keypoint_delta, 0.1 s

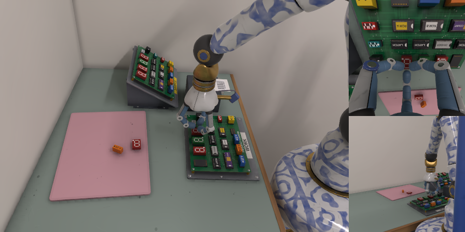R 99 551 627, 0 100 0, -49 0 -87, 12, tips 0 -14 132, 12 7 132, -12 7 132. Base. Camera 594, 4 63 78, 100 -6 0

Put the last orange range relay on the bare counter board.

R500483500502500504498500496t500499500i501501500m499501500 B500500500
